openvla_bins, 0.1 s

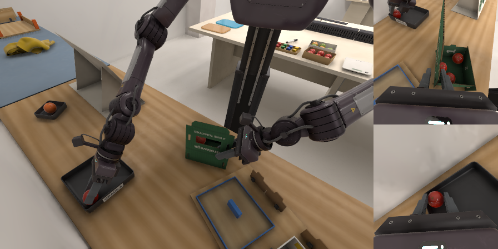R -284 203 560, -46 89 9, -44 -31 85, 40. L 110 89 615, -69 36 63, 30 -65 69, 24. Base. Camera 1373, 2 -72 -69

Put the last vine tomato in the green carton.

128 128 128 128 128 128 91 128 128 128 128 128 128 56 128 128 128
